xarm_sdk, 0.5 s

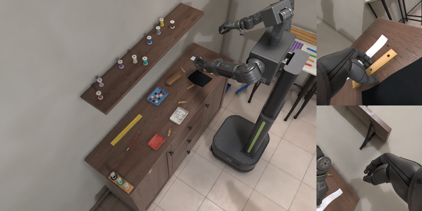R 452 -197 580, 47 17 -87, 82 30 50, 4, tips 12 31 105, 20 47 105, 5 48 105, -9 34 56, -18 33 50. L 502 -98 236, 0 0 -100, 2 100 0, 35, tips 12 -15 104, 20 -63 105, 5 -63 105, -8 -33 56, -18 -33 50. Base. Camera -145 1238 1903, 38 -41 -83, -80 -59 -7
right.set_servo_cartesian([451.9, -196.7, 579.8, 150.2, 0.1, 109.9])
right.set_gripper_position(45)
right.move_thumb(12.2, 31.0, 104.9)
right.move_index(19.6, 47.5, 105.2)
right.move_middle(5.4, 48.3, 105.3)
right.move_ring(-8.5, 33.9, 55.7)
right.move_little(-17.6, 32.6, 50.2)
left.set_servo_cartesian([502.3, -98.5, 236.0, 180.0, 0.0, 178.8])
left.set_gripper_position(368)
left.move_thumb(12.3, -15.3, 104.3)
left.move_index(20.0, -62.6, 105.2)
left.move_middle(5.1, -62.9, 105.0)
left.move_ring(-8.4, -33.5, 55.8)
left.move_little(-18.1, -32.8, 50.4)
base.move(0.0, 0.0, 0.0)

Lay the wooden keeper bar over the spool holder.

right.set_servo_cartesian([452.4, -196.7, 579.6, 150.2, 0.1, 109.9])
right.set_gripper_position(46)
right.move_thumb(12.7, 31.3, 104.3)
right.move_index(20.4, 47.8, 105.9)
right.move_middle(5.5, 48.2, 105.3)
right.move_ring(-8.8, 33.8, 55.7)
right.move_little(-17.3, 32.6, 50.2)
left.set_servo_cartesian([502.0, -97.7, 234.5, 179.8, 0.0, 178.8])
left.set_gripper_position(145)
left.move_thumb(12.4, -26.9, 104.4)
left.move_index(20.0, -51.1, 105.2)
left.move_middle(5.1, -51.2, 105.0)
left.move_ring(-8.4, -33.6, 55.9)
left.move_little(-18.0, -32.7, 50.5)
base.move(-0.1, 0.1, 0.0)
